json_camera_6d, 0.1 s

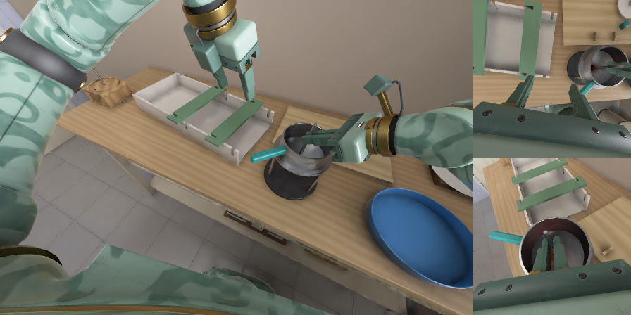R 175 -47 385, -53 -8 84, 73 -55 41, 7. L -2 -147 338, 23 36 91, 76 51 -40, 64. Base. Camera 458, 0 -61 -79
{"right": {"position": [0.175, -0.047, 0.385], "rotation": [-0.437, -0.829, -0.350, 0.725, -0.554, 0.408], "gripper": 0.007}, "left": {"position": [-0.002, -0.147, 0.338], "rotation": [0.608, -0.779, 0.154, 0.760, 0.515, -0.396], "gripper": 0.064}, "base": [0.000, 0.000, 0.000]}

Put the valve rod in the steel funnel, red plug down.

{"right": {"position": [0.175, -0.044, 0.389], "rotation": [-0.437, -0.828, -0.350, 0.725, -0.555, 0.407], "gripper": 0.000}, "left": {"position": [-0.002, -0.147, 0.338], "rotation": [0.608, -0.779, 0.154, 0.760, 0.515, -0.396], "gripper": 0.064}, "base": [0.000, 0.000, 0.000]}
